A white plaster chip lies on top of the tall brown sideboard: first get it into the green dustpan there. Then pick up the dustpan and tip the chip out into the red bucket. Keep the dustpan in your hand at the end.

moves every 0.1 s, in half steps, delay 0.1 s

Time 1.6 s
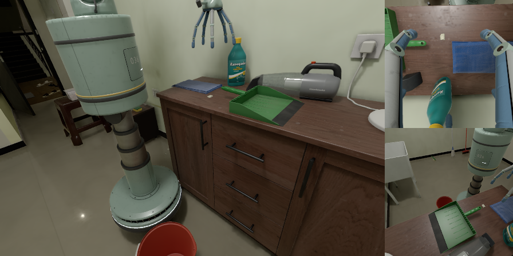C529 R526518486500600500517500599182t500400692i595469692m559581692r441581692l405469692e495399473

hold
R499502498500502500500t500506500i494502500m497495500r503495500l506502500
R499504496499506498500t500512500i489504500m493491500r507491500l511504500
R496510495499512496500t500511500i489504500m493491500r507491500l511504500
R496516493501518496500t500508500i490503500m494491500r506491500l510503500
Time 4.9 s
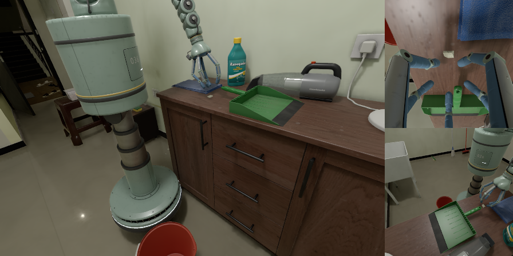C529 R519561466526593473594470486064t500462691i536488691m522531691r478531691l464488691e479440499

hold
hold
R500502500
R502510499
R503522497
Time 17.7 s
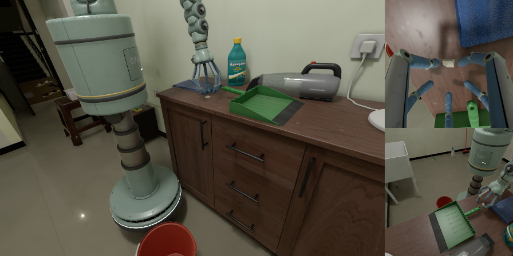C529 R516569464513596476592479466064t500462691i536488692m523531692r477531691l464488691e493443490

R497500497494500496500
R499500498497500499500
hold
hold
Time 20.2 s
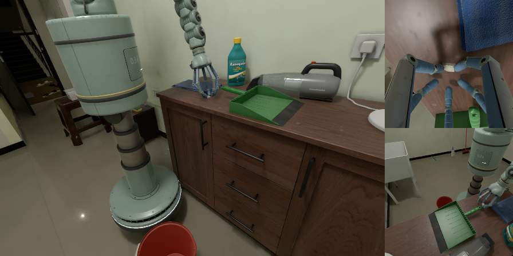C529 R516574464518594472591473467037t500475691i525492690m514519692r486520691l475492691e488449492

Rm497496500r503496500l504501500
Rt500497501m497496500r503496500l504501500
Rm497496500r503496500l504501500
Rm497496500r503496500l504501500
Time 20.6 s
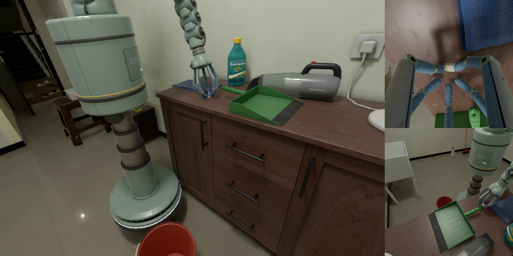C529 R516574464518594472591473467027t500476690i525492690m510514692r490514691l480494691e488450492

Rm497496500r503496500l504501501
Rm497496500r503496500l504501501
R501508497m497496500r503496500l505501500e500508500
Rm497495500r503496500l506502500e502508499
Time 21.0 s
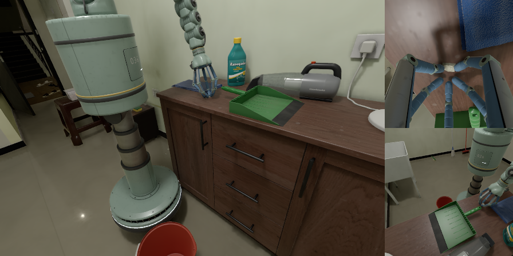C529 R516574464518594472591473467019t500476690i525492690m506509692r493509691l485495692e488449493

Rm497495500r503496500l506502500
Rm497495500r503496500l505502500
Rm496495499r503495499l506502499
Rr504495499l506502499
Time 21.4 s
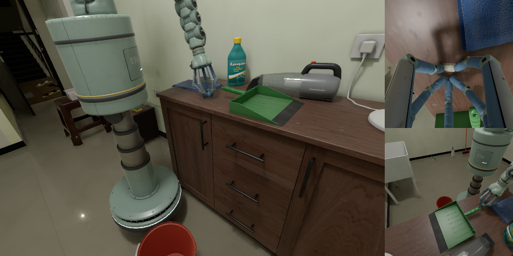C529 R516574464518594472591473467015t500476690i526492690m504506693r495507692l490497692e489449493

Rl506502500
Rt500498501i502499501r502497498l502501499
Rt500500501i499500501m495494497r504494497l505502497
R501506497
R501504497
R503502497
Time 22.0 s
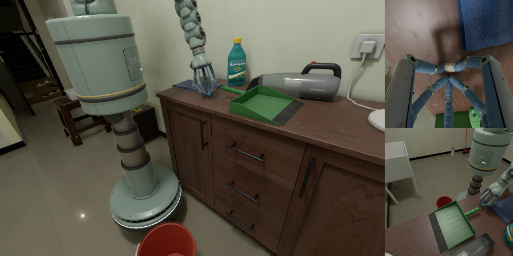C529 R516574464518594472591473467013t500476691i525492690m503505693r495507693l493498691e489449493

R503500497
R501498497
R502496499
R503494501
R503492501
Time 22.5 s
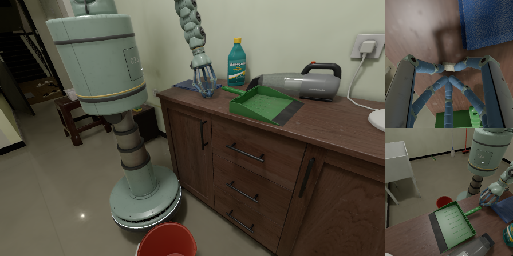C529 R516573463518594471590473467013t500475691i525492691m503504692r495507693l494498691e489449493

R500490500
R500486500
R500482500
R499480498
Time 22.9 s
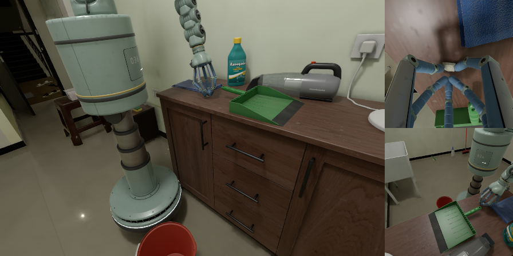C529 R517571464519594471590472467013t500475691i525492691m503504692r495507693l494498691e489447494

R499478496
R497476499
hold
R501494502
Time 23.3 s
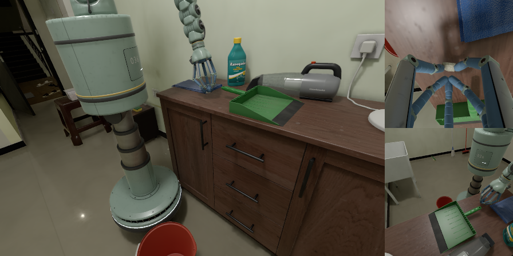C529 R516566463518594471591472468013t500475691i525492691m503504692r495507693l494498691e489442495

hold
hold
R504492499
R507484496
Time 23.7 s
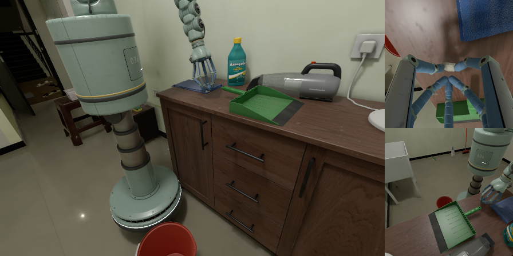C529 R516566463518594471590472468013t500475691i525492691m503504692r495507693l494498691e489442495

R513468489
R518456485
R527452478
R535454471
